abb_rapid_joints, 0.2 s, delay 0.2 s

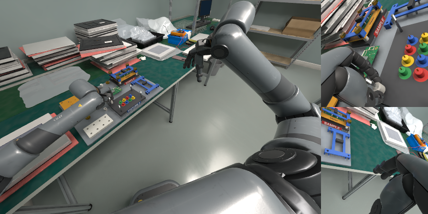R joints 25 71 3 133 67 -97 45, 505 -291 264, 0 0 -100, 100 0 0, 96, tips 17 -13 122, 29 106 123, 6 107 125, -18 107 121. L joints 44 50 -48 104 37 -64 46, 652 140 56, 7 -1 -100, -97 22 -7, 3, tips 17 -33 123, 25 -60 125, 6 -45 64, -14 -43 56. Torso joints 525. Base. Camera 125 -23 527, 63 -19 -75, -29 -96 0
T_ROB_R: MoveAbsJ [24.7,70.9,3.1,132.8,66.8,-96.9,45.5], vmax, fine, tool0;
T_ROB_R: g_MoveTo 96.0;
T_ROB_R: Set_thumb [16.8,-12.7,121.9];
T_ROB_R: Set_index [29.1,106.0,123.5];
T_ROB_R: Set_middle [5.6,107.0,124.6];
T_ROB_R: Set_ring [-18.0,106.8,121.1];
T_ROB_L: MoveAbsJ [43.6,50.3,-48.5,104.4,37.2,-64.0,46.1], vmax, fine, tool0;
T_ROB_L: g_MoveTo 3.0;
T_ROB_L: Set_thumb [16.6,-33.0,123.4];
T_ROB_L: Set_index [24.7,-60.2,124.8];
T_ROB_L: Set_middle [5.6,-44.7,63.8];
T_ROB_L: Set_ring [-13.6,-43.2,56.2];
Set_torso [524.8];
Set_base [0.0,0.0,0.0];

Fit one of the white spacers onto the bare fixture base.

T_ROB_R: MoveAbsJ [24.7,70.9,3.2,132.8,66.8,-96.9,45.5], vmax, fine, tool0;
T_ROB_L: MoveAbsJ [43.3,50.2,-48.6,104.3,36.8,-63.8,46.2], vmax, fine, tool0;
T_ROB_L: g_MoveTo 0.2;
T_ROB_L: Set_thumb [17.6,-39.0,121.4];
T_ROB_L: Set_index [23.7,-52.2,121.8];
T_ROB_L: Set_middle [5.6,-44.8,63.7];
T_ROB_L: Set_ring [-13.5,-43.3,56.0];
